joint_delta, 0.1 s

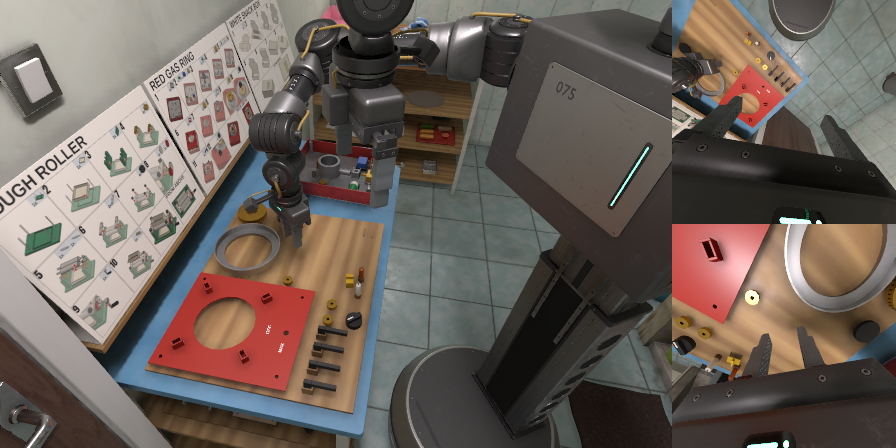R joints 83 44 -106 97 -70 -7 -55, 500 -335 104, 0 0 -100, 30 -95 0, 36. L joints 143 -9 -118 88 -52 53 -167, 455 -47 487, 0 0 -100, 0 100 0, 110. Torso joints 853. Base. Camera 621 331 779, -24 -69 -69, -94 33 0

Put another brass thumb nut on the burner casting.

R513444469465521517341500 L501500500499500501499500 T499 B500500500
